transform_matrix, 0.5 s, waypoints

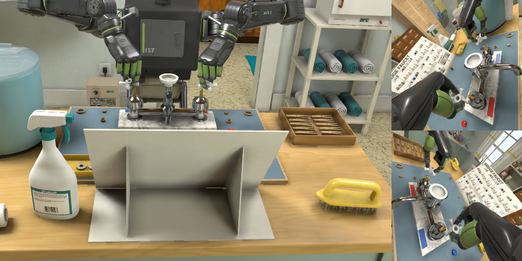R 504 -110 166, 0 0 -100, 77 64 0, 7, tips 15 31 124, 16 61 125, 6 45 63, -10 43 56, -22 42 51. L 507 122 165, 0 0 -100, -73 69 0, 7, tips 18 -31 124, 15 -61 124, 7 -45 62, -10 -43 56, -22 -42 51. Base. Camera 1774 -72 744, -86 11 -50, 9 99 7
right matrix: -0.641 0.767 0.000 0.504 0.767 0.641 0.003 -0.110 0.002 0.002 -1.000 0.166; gripper: 0.007; thumb: 0.015 0.031 0.124; index: 0.016 0.061 0.125; middle: 0.006 0.045 0.063; ring: -0.010 0.043 0.056; little: -0.022 0.042 0.051
left matrix: -0.688 -0.726 0.000 0.507 -0.726 0.688 0.002 0.122 -0.002 0.001 -1.000 0.165; gripper: 0.007; thumb: 0.018 -0.031 0.124; index: 0.015 -0.061 0.124; middle: 0.007 -0.045 0.062; ring: -0.010 -0.043 0.056; little: -0.022 -0.042 0.051
base: 0.000 0.000 0.000

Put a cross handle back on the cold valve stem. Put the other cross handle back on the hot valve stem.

right matrix: -0.641 0.768 0.000 0.496 0.768 0.641 0.005 -0.104 0.004 0.004 -1.000 0.164; gripper: 0.000; thumb: 0.018 0.053 0.116; index: 0.019 0.040 0.116; little: -0.021 0.041 0.051
left matrix: -0.687 -0.727 0.002 0.499 -0.727 0.687 -0.001 0.115 -0.001 -0.002 -1.000 0.164; gripper: 0.000; thumb: 0.020 -0.053 0.116; index: 0.020 -0.040 0.116; middle: 0.007 -0.045 0.063
